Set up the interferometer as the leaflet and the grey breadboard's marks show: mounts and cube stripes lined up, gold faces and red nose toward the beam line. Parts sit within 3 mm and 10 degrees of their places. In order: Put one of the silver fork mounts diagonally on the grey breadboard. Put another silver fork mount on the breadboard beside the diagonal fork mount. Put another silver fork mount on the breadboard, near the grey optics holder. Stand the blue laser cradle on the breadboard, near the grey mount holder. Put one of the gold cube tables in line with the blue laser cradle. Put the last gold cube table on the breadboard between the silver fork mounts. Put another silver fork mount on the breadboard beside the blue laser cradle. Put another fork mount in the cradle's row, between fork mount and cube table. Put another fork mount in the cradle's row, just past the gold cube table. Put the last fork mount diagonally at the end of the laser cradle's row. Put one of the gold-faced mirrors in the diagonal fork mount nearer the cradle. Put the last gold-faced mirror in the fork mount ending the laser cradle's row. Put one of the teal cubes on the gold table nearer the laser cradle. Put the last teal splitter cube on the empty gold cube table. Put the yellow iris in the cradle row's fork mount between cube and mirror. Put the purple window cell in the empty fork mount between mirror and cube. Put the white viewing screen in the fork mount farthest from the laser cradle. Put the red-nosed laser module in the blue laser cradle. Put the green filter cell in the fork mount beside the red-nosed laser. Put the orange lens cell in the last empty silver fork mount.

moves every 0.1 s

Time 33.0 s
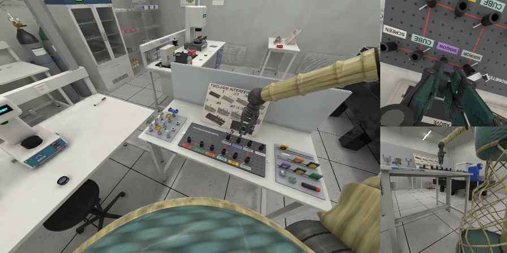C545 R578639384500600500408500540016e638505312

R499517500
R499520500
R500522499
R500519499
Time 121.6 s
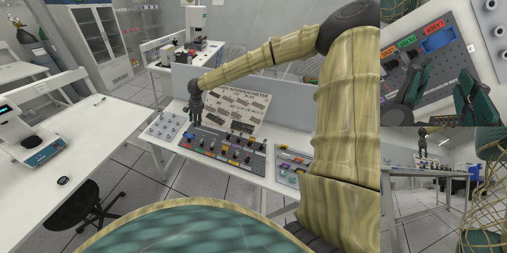C545 R502633398501600499464501593046e595512348

R454499533501517501500e452505519
R454499532501516500500e453508518
R454499533501516500500
R454500533501517500500
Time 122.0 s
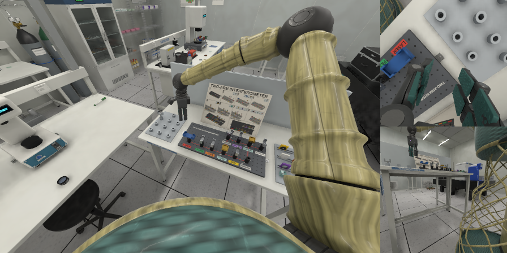C545 R482633412501600499487501599046e574515356

R454500533501517501500
R454499533501516501500
R453499533501517500500e451519511
R454499533501517500500
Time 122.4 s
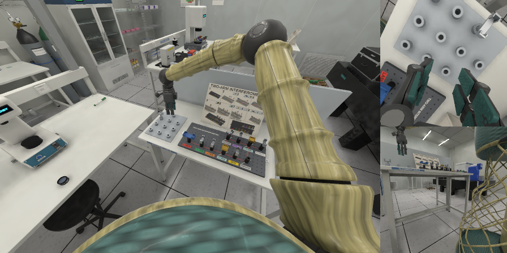C545 R462632426500600499513501599046e552521362

R454500534501516500500
R455501533501516500500
R458503530501515500500
R467510524502512500500
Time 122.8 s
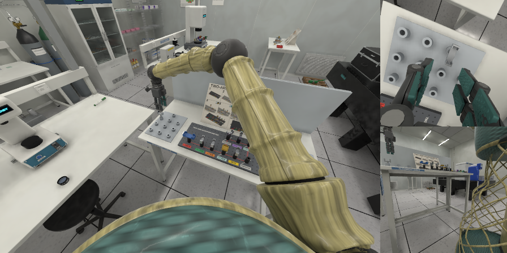C545 R443633439500600499534501594046e529533364

R478520517502508500500e473530503
R489524510501504501500e487526504
R497521505
R501512502
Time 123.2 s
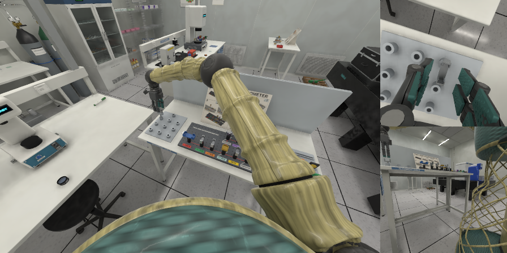C545 R438642443500600499539501592046e521543365

hold
R501501500
hold
hold
